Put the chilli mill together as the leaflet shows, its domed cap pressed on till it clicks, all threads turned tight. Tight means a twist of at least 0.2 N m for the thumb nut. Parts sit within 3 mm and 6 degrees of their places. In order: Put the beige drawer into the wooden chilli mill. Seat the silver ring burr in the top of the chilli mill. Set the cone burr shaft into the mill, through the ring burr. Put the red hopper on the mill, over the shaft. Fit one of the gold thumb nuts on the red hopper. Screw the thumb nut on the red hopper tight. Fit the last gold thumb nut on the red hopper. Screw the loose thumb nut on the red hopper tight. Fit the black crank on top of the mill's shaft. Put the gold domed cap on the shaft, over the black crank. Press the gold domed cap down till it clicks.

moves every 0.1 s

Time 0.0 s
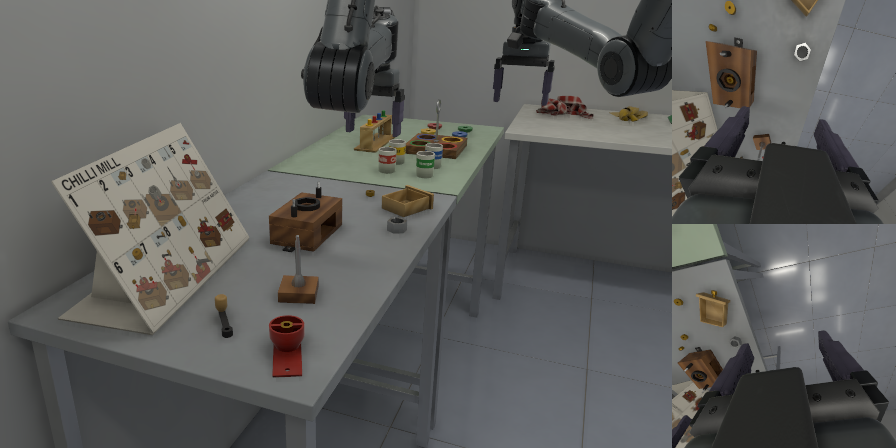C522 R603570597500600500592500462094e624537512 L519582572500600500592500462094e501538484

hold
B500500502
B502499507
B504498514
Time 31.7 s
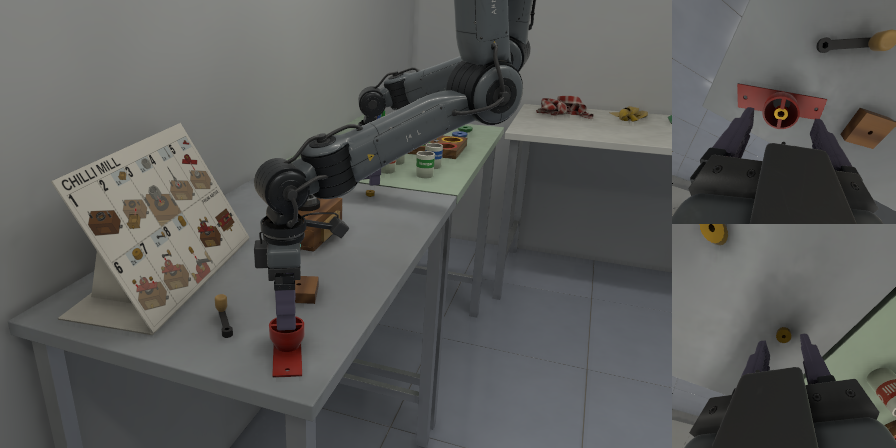C522 R522635650500600500462500592045e597546617 L479630466500600500493500600082e559545498

R500500500 L500501497
L500500500
hold
L500502500
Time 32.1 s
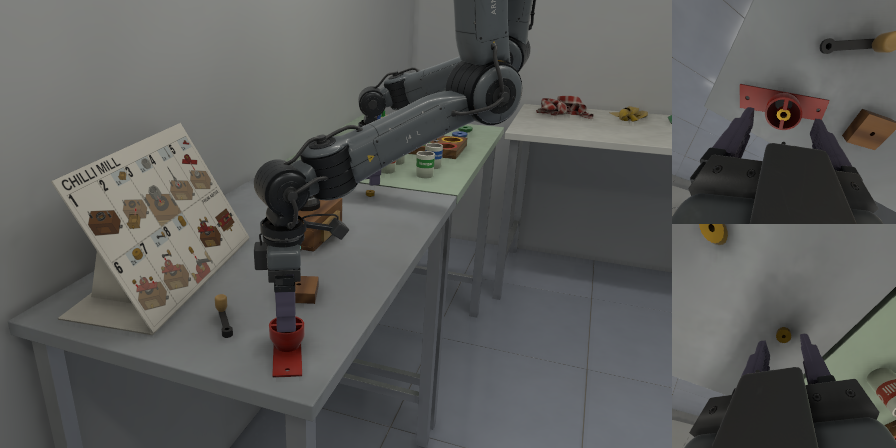C522 R522635650500600500462500592045e597546617 L479630466500600500493500600082e558545498

L500511500
L500520500
L500522500
L500519500
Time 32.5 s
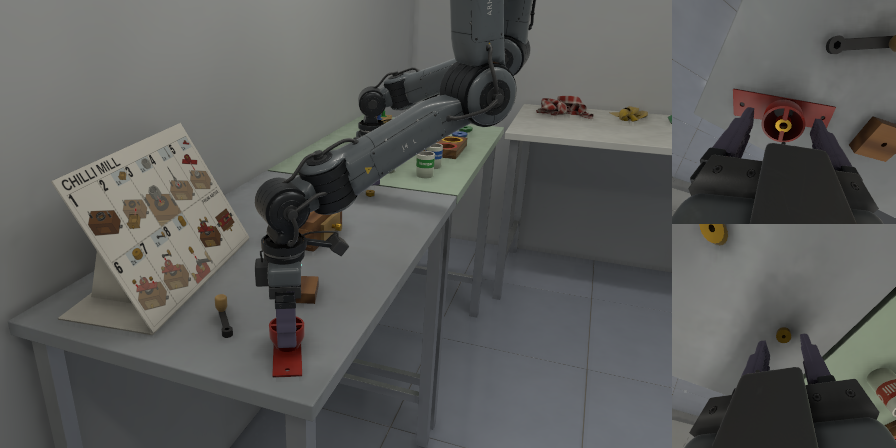C522 R522635650500600500462500592045e597546617 L479638466500600500493500600082e556546497

L500511500
hold
L500500500
L500500500500500500460
L500500500500500500460
L500500500500500500460
hold
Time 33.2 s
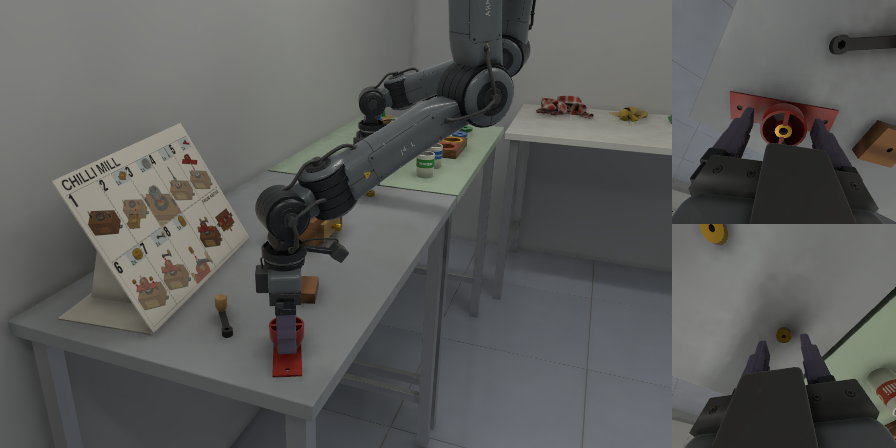C522 R522635650500600500462500592045e597546617 L479640466500600500493500600082e555546497

hold
L500500500500500500460
L500500500500500500460
L500500500500500500490
L500500500500500500490
L500500500500500500490
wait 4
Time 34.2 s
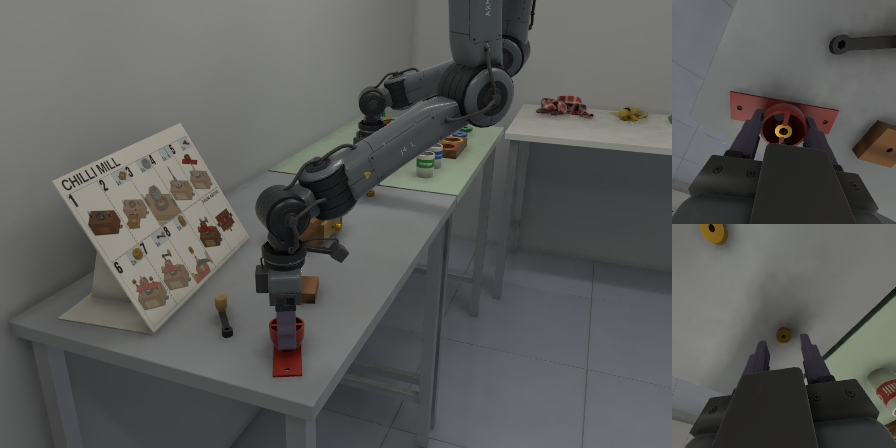C522 R522635650500600500462500592045e597546617 L479640466500600500493500600058e555546497

L500485500
L500469502
L500458513500502500500
L501453526500503500500
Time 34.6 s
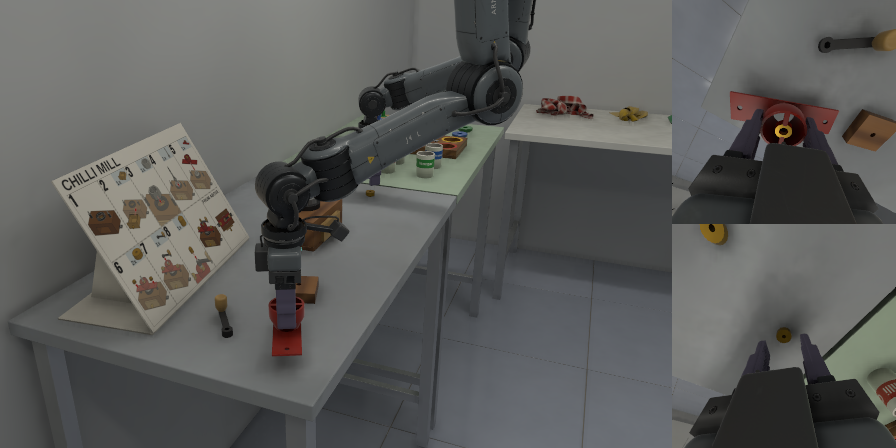C522 R522635650500600500462500592045e597546617 L479631467500600500493500600058e560545498

L501460543500505500500
L501471555500506500500
L501478560500507500500
L501480561500507500500
